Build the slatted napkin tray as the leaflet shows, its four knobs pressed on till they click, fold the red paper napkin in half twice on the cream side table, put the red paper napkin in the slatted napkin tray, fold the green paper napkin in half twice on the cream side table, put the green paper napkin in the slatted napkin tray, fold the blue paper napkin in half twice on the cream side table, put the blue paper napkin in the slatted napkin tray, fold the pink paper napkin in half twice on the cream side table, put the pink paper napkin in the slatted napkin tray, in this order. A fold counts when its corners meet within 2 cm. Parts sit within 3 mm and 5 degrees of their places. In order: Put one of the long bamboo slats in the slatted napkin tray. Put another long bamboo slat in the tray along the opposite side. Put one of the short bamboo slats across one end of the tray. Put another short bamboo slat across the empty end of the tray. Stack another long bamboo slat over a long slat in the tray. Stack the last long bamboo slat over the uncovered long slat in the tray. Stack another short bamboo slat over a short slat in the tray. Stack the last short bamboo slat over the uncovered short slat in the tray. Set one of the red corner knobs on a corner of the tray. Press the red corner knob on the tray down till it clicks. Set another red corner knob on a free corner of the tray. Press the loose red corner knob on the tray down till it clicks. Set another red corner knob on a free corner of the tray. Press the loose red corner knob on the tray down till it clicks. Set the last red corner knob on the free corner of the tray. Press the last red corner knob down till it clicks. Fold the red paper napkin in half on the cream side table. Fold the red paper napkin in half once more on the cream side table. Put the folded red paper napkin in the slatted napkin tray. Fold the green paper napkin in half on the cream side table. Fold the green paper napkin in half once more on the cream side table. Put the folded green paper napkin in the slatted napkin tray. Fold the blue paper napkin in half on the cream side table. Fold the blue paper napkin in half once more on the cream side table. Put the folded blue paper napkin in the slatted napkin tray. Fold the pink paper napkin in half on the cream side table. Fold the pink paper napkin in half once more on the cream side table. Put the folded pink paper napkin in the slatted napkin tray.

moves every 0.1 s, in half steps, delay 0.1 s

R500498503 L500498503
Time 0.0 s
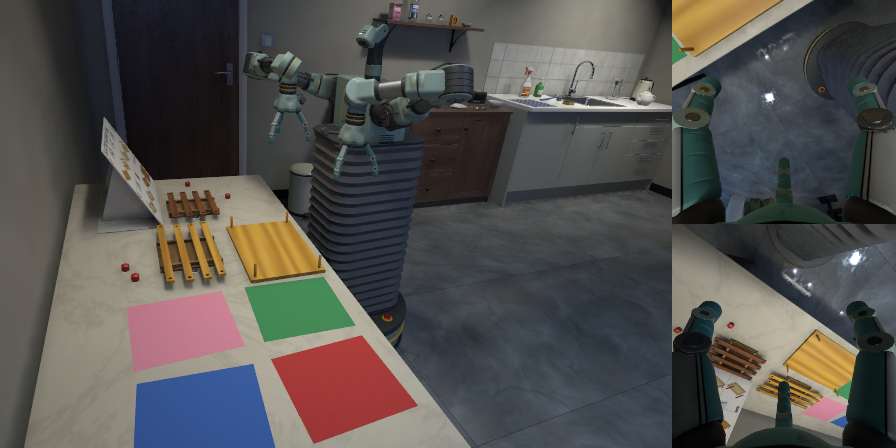C525 R463606653500600500547500412142t500418647i571541647m429541647e427556713 L520614594500600500453500588142t500582647i571459647m429459647e585538574

R500502503 L500502503
R500514503e501518498 L500512503e496516499
R502524504e501528498 L502524504e497526500
R502528504e501532498 L502526504e497532500
hold
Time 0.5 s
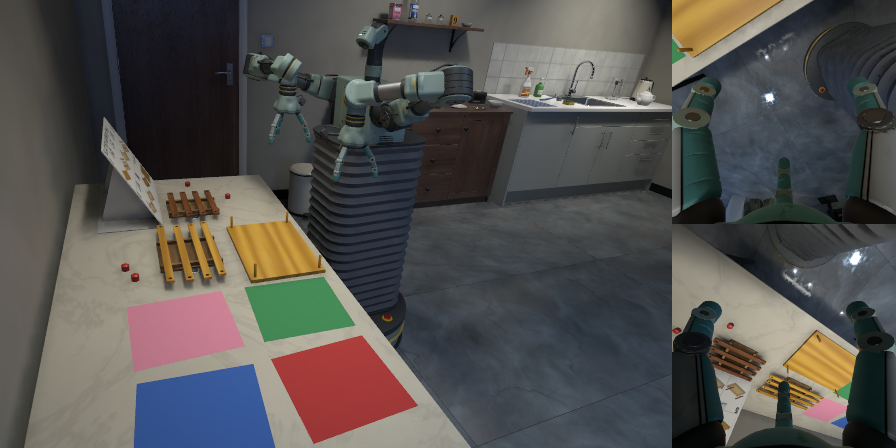C525 R463610653500600500547500412142t500418647i571541647m429541647e427560713 L520618594500600500453500588142t500582647i571459647m429459647e585542574

hold
hold
hold
hold
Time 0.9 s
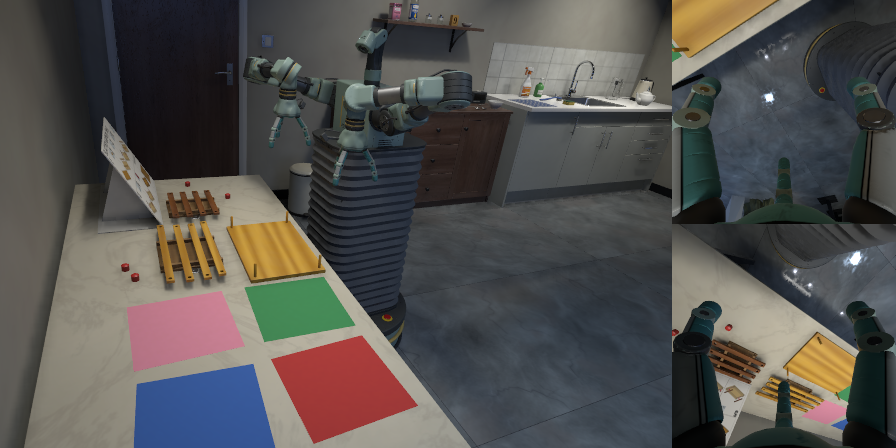C525 R463611653500600500547500412142t500418647i571541647m429541647e427560713 L520618594500600500453500588142t500582647i571459647m429459647e585543574

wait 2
R500498503 L501498506503498502500
L499500512508496503500e501504498
L497500518512492507500e508506499
L494500525518488509500e510508500
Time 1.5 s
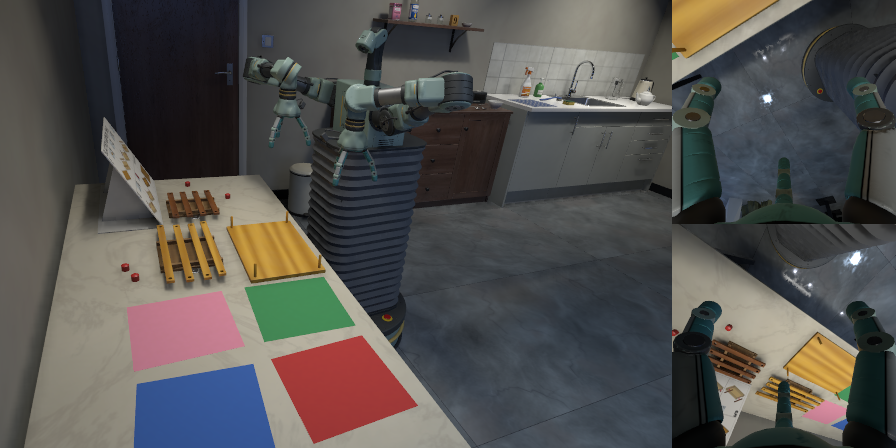C525 R463611653500600500547500412142t500418647i571541647m429541647e427560713 L520618595499600503451496587142t500582647i571459647m429459647e586543574

L489498532525484513500e520514500
L483496540531480515500e521520498
L477490545537476517500e524522498
L470486550543472519500e524530495
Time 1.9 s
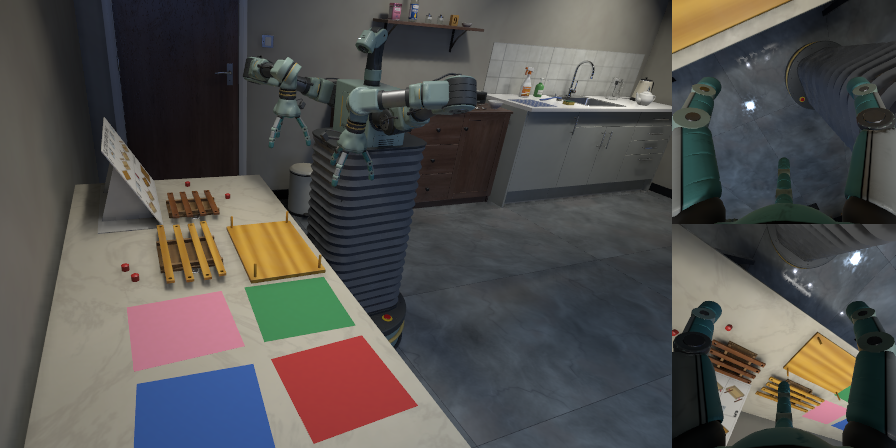C525 R463611653500600500547500412142t500418647i571541647m429541647e427561713 L517618601490598519443479580142t500582647i571459647m429459647e590546574

L464478553549468524500e530536497
L455470551554464528500e532542497
L447460548560460530500e532546497
L439448542565456530500e529552494
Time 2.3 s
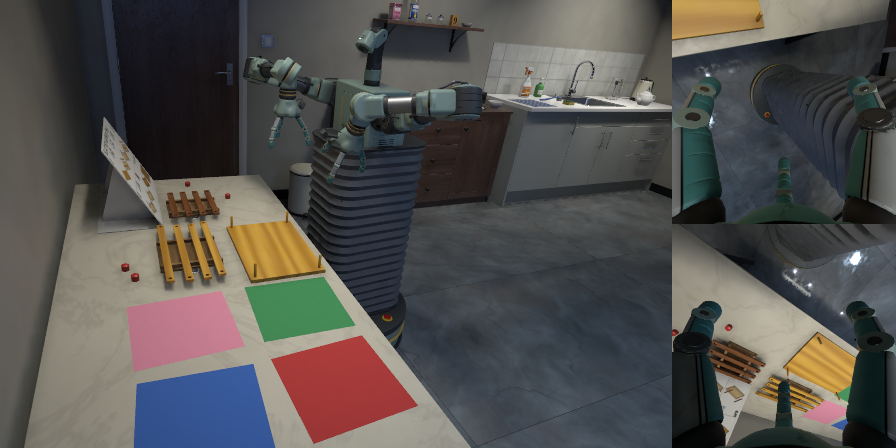C525 R463611653500600500547500412142t500418647i571541647m429541647e427561713 L509614610470586542435449557142t500582647i571459647m429459647e595552573

L431438533570452530500e526556492
L425428521573446529500e522562491
L420420503579444528500e517568490
L419416485581440525500e517570490
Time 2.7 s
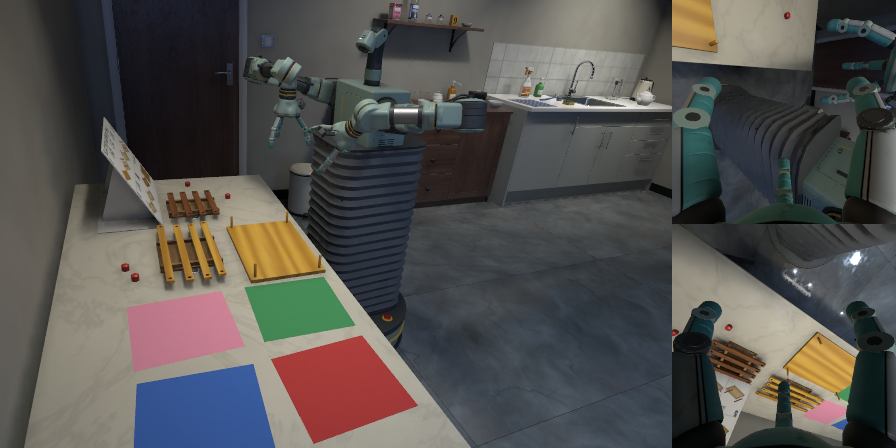C525 R463611653500600500547500412142t500418647i571541647m429541647e427560713 L496602614443557559435424511142t500582647i571459647m429459647e600561572

L421416466585440523500e506574489
L421422449589438518500
L422432430589438514500
L425448417591438508500
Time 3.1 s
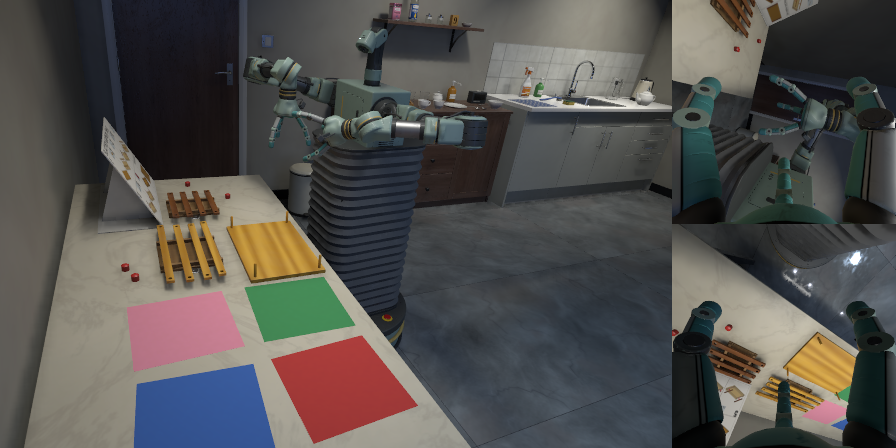C525 R463611653500600500547500412142t500418647i571541647m429541647e427560713 L482589607418520554450427453142t500582647i571459647m429459647e601573571

L429466408592440501500
L433488403591442495500
L437512404588446488500
L442534410586448481500
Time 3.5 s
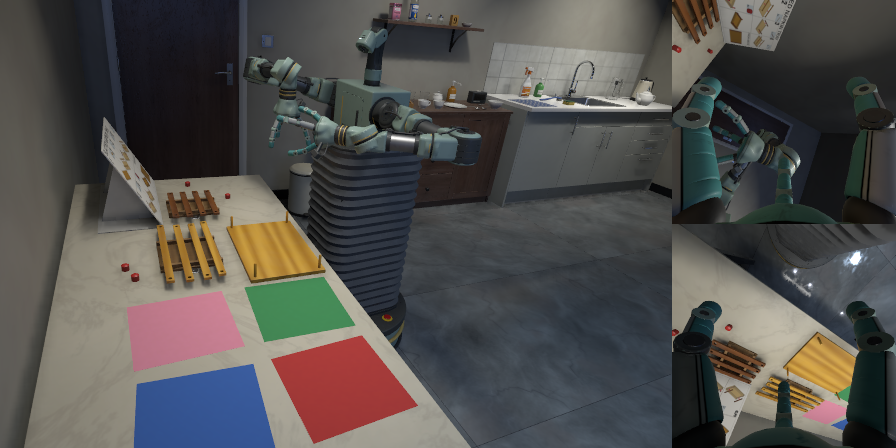C525 R463611653500600500547500412142t500418647i571541647m429541647e427560713 L470585590404500529473465410142t500582647i571459647m429459647e597583568

L444554421581452475500
L449570438577458470500
L454584451572462466500
L461594466567468463500
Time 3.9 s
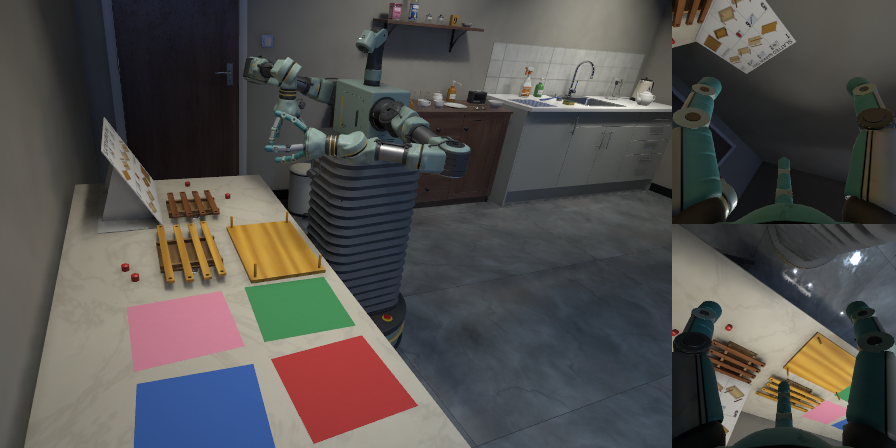C525 R463611653500600500547500412142t500418647i571541647m429541647e427560713 L461596577400508505496511401142t500582647i571459647m429459647e589591566

L466598482560472460500
L474598495553476459500
L480594507547478457500e447514488
L487588518541482458500e448508489
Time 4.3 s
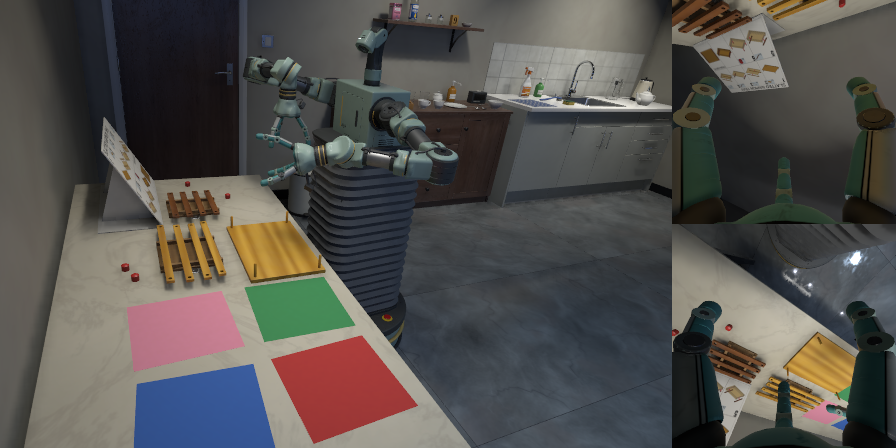C525 R463611653500600500547500412142t500418647i571541647m429541647e427560713 L456613574405530497516541410142t500582647i571459647m429459647e581595564

L492578521536486462500e453500490
L497570525529488464500
L501560526525490466500
L504550525520492470500
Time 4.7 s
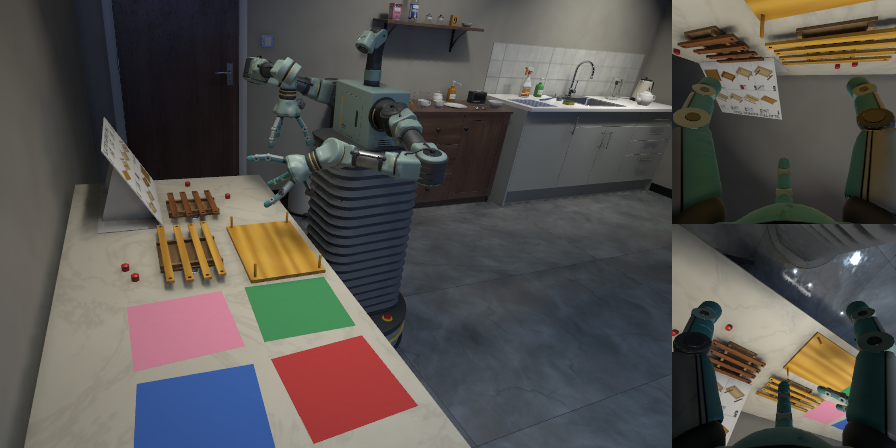C525 R463611653500600500547500412142t500418647i571541647m429541647e427561713 L455627578415552497534553422142t500582647i571459647m429459647e574596563

L505540524516496475500
L506530519511498481500
L504522515508498486500
L504512511504498491500
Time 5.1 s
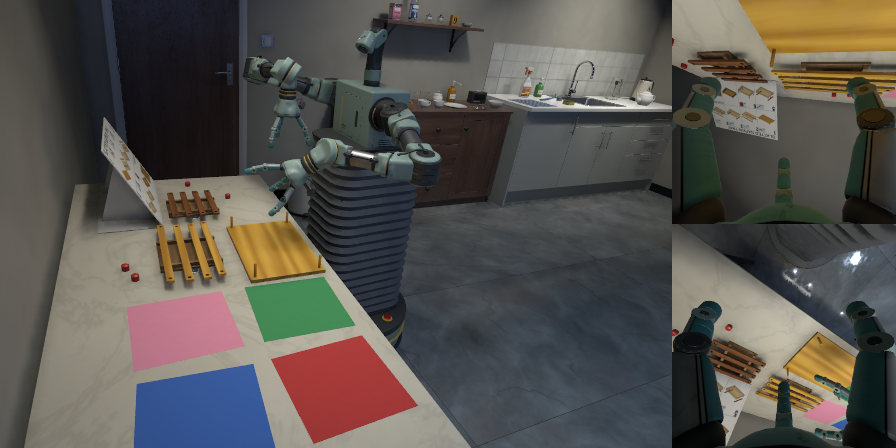C525 R463611653500600500547500412142t500418647i571541647m429541647e428560713 L456633580421561500541554426142t500582647i571459647m429459647e571596562

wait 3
L500496503
hold
hold
L501494506
L501492506
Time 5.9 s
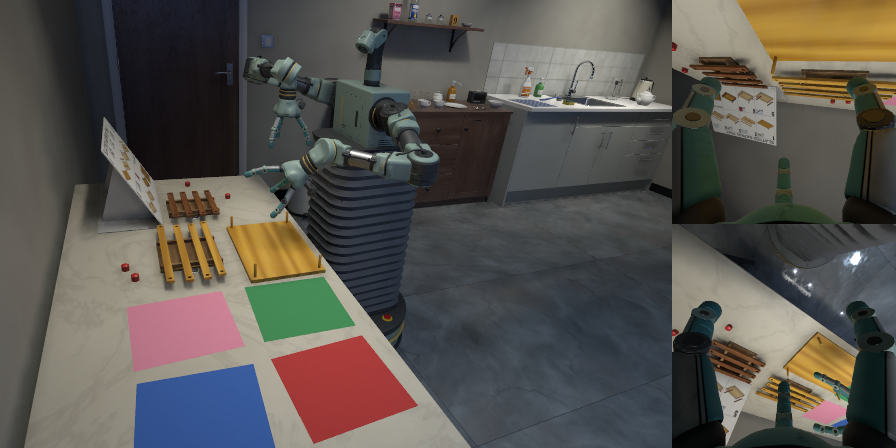C525 R463611653500600500547500412142t500418647i571541647m429541647e427561713 L456634581422562500543553427142t500582647i571459647m429459647e570596562

hold
hold
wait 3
R502498504498498499500
R504500505498494496500
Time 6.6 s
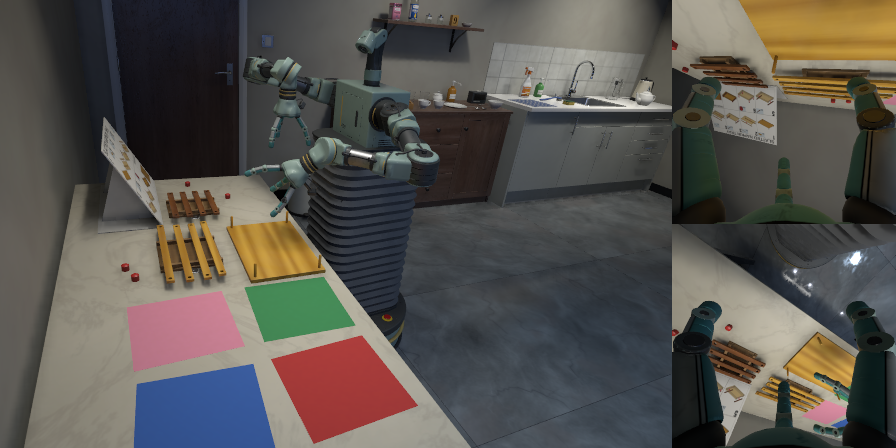C525 R463611653500600500547500412142t500418647i571541647m429541647e427561713 L456633581422562500543553427142t500582647i571459647m429459647e570596562

R505500506498490493500e496500509
R508502509498484489500e493502512
R510502510496480485500e493500517
R514504511494474481500e489504524
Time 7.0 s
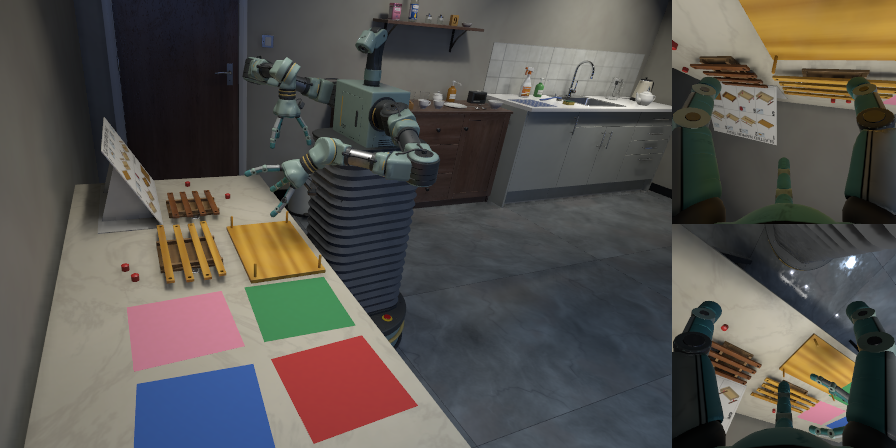C525 R464611654504600499553497415142t500418647i571541647m429541647e426561715 L456633581422562500543553427142t500582647i571459647m429459647e570596562

R516504512491470476500e489506529
R520502513489466472500e486510532
R525498513484464468500e485510537
R529494511479462465500e485508541
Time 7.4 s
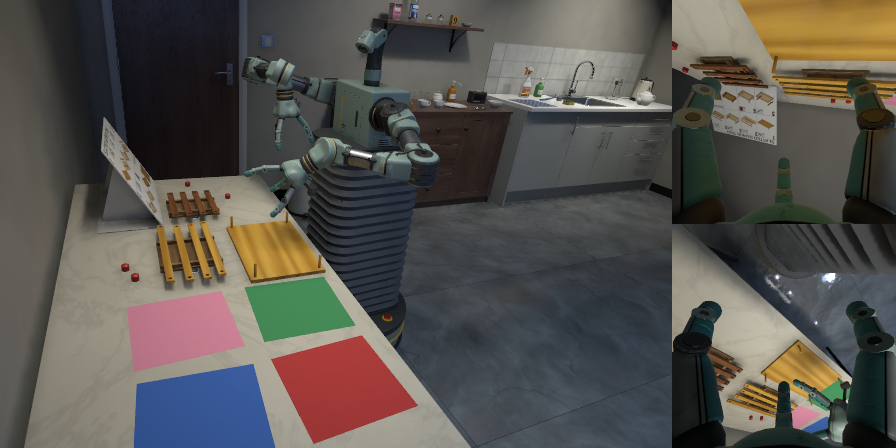C525 R467612655518598496565485426142t500418647i571541647m429541647e424562720 L456633581422562500543553427142t500582647i571459647m429459647e570596562

R532490511474462461500e484508548
R532482507468464459500e484510553
R532474504460468456500e485514554
R530466500454470454500e485514561
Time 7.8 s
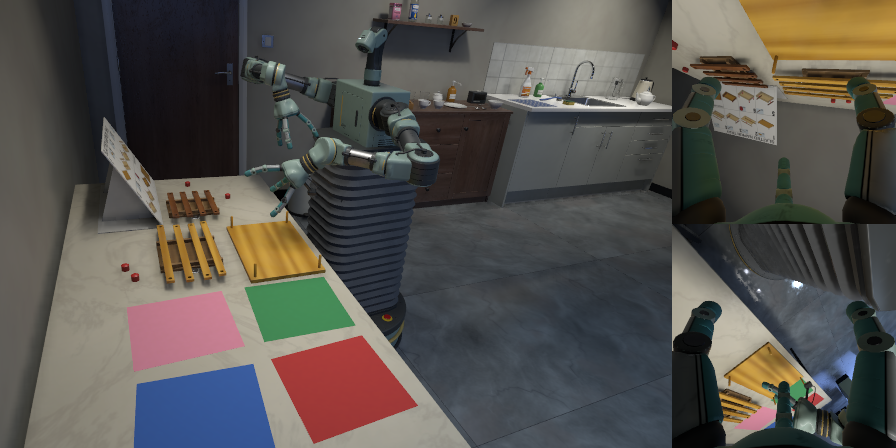C525 R474610656544589487573456448142t500418647i571541647m429541647e422563729 L456633581422562500543553427142t500582647i571459647m429459647e570596562

R525456496447476454500e486516562
R517446490440482456500e487516568
R506436482437492458500e489516569
R489430477431502462500e492516571
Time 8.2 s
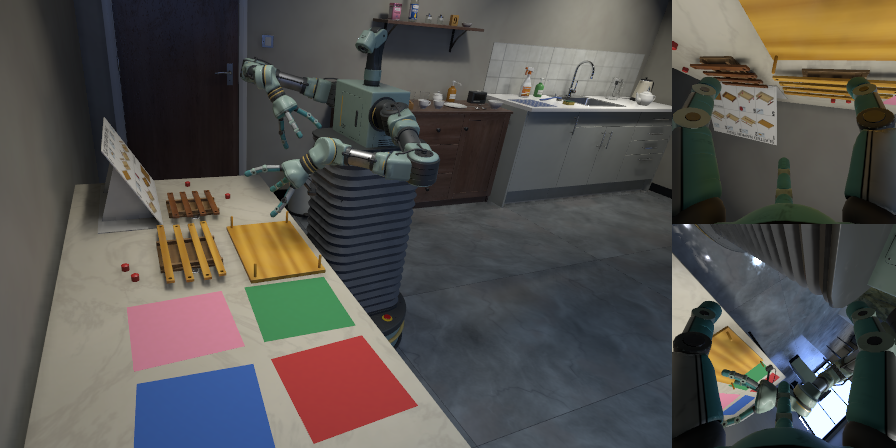C525 R477603654564571471565430471142t500418647i571541647m429541647e420565740 L456633581422562500543553427142t500582647i571459647m429459647e570596562

R471426471429514465500e494518575
R450424470429524472500e496520579
R427424471429536478500e499522579
R405430474434546486500e502522578
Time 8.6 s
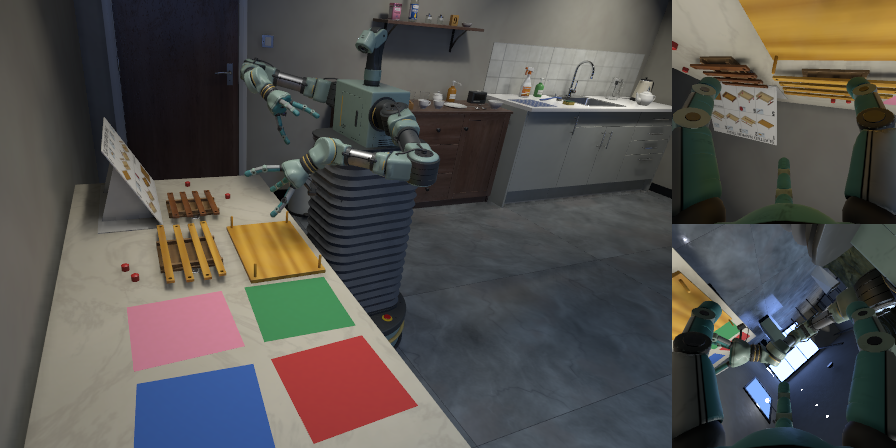C525 R471588647571537440548412502142t500418647i571541647m429541647e419567753 L456633581422562500543553427142t500582647i571459647m429459647e570596562

R381440479439556492500e505522581
R360456488448564499500e508522580
R343472501459570505500e511524580
R331492517471576509500e514522575
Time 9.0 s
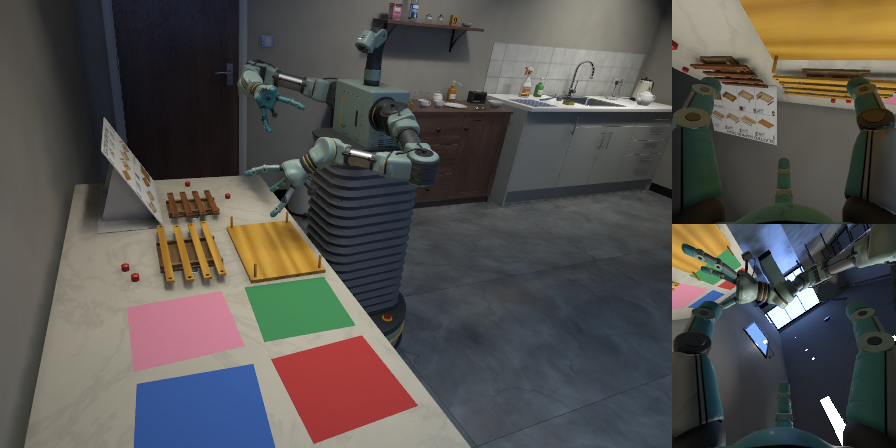C525 R449580643546512412549414514142t500418647i571541647m429541647e420570766 L456633581422562500543553427142t500582647i571459647m429459647e570596562

R325512535483578513500e517522575 Le496498499
R325532552495580516500
R329550570507576518500e522516571
R340568585518572516500e523520567
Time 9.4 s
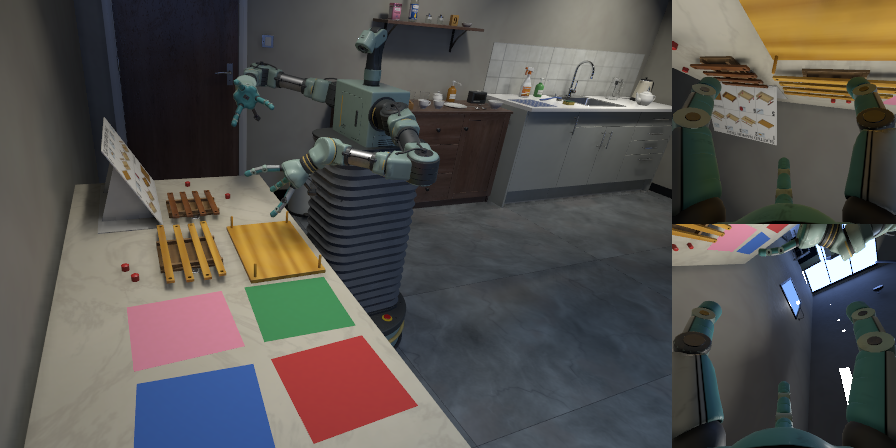C525 R422582648509508401557418499142t500418647i571541647m429541647e424573779 L456633581422562500543553427142t500582647i571459647m429459647e570595562

R355584599529566514500e525516563
R373596608538560513500e524516558
R394604616544554510500e526514556
R415602621547546507500e524512548
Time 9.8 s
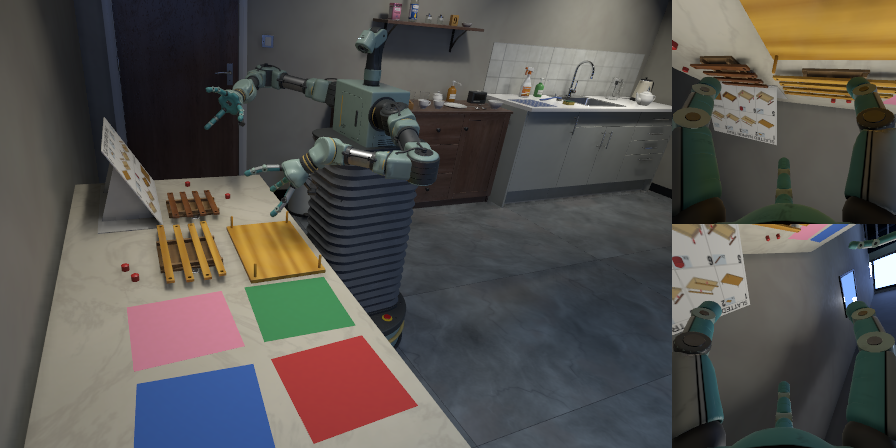C525 R397597664471522407558426465142t500418647i571541647m429541647e428576789 L456633581422562500543553427142t500582647i571459647m429459647e570596562

R434602623549538501500e526512549
R454600620548530498500e523510539
R470594615548524496500e523510537
R483586607545518496500e520508530
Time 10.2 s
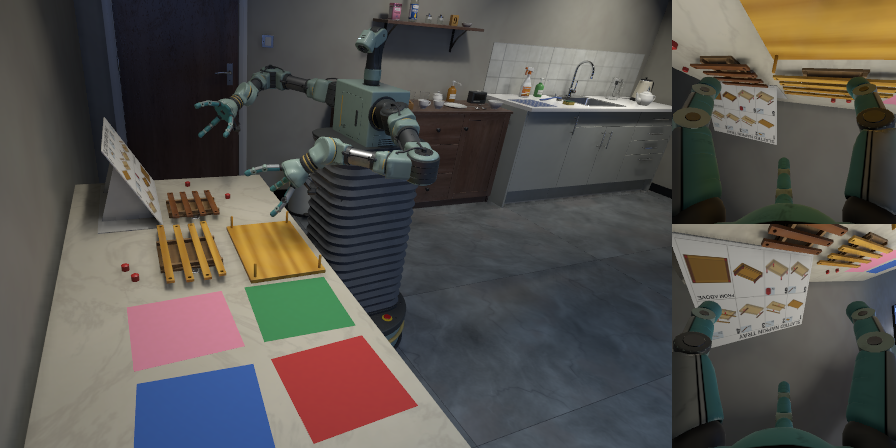C525 R385615685452545424548441435142t500418647i571541647m429541647e433578798 L456633581422562500543553427142t500582647i571459647m429459647e570595562

R493574597542512494500e518506526
R501564586538508493500e517508525
R505554574532506491500
R510544560526504492500
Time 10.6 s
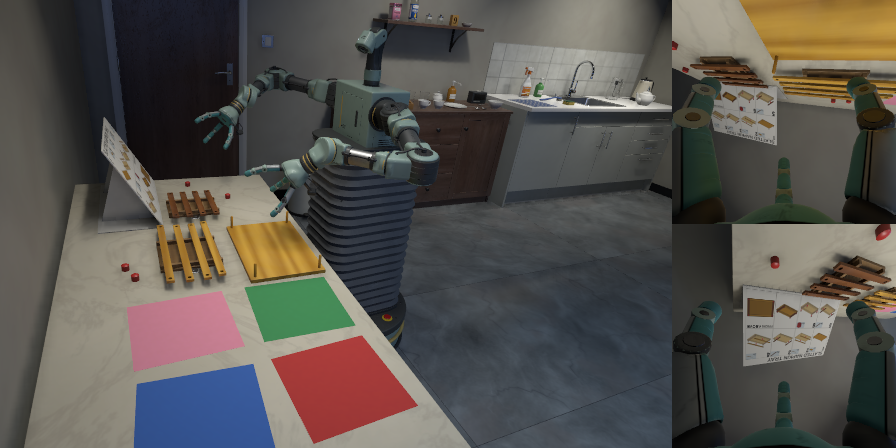C525 R384628701449562440541457420142t500418647i571541647m429541647e436579803 L456633581422562500543553427142t500582647i571459647m429459647e570596562

R510534547519502494500
R508522533515500496500
hold
R503504510
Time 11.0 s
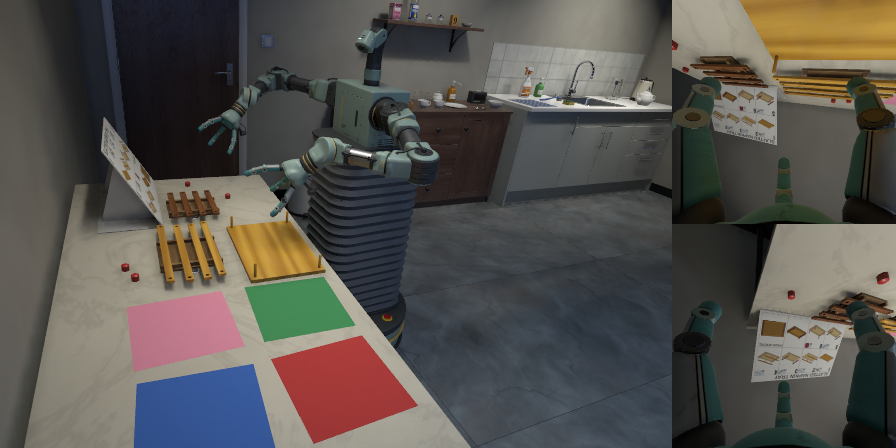C525 R385634709451570448539464415142t500418647i571541647m429541647e438579805 L456633581422562500543553427142t500582647i571459647m429459647e570596562

hold
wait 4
R503496500
R504494501
hold
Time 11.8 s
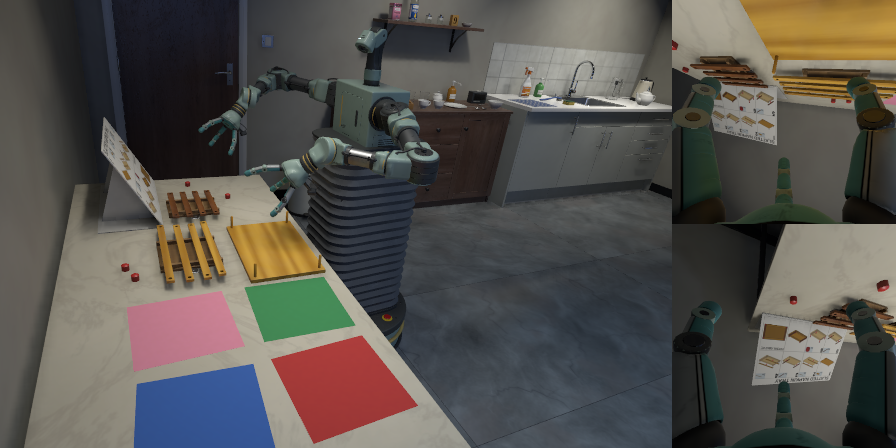C525 R385635710451571449538465414142t500418647i571541647m429541647e438579805 L456633581422562500543553427142t500582647i571459647m429459647e570596562

hold
R502496501
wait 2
R503500510508494499500t500507500i494497500m506497500 L520502507501500488500t500493500i494503500m506503500
R503506520520486500500t500512500i490494500m510494500 L539506514501500476500t500488500i490506500m511506500
